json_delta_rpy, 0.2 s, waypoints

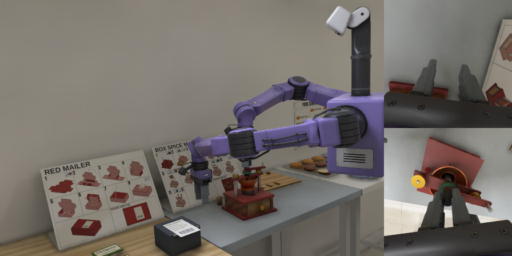R 464 71 199, 0 0 -100, 1 -100 0, 18. L 607 201 76, 0 0 -100, 87 -50 0, 41. Base. Camera -137 1360 568, 55 -82 -15, -84 -54 -7

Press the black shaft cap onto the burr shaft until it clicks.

{"right": {"position": {"x": -0.7, "y": -0.4, "z": -4.2}, "grip": 0.00}, "left": {"position": {"x": 0.1, "y": 0.0, "z": -0.1}}}
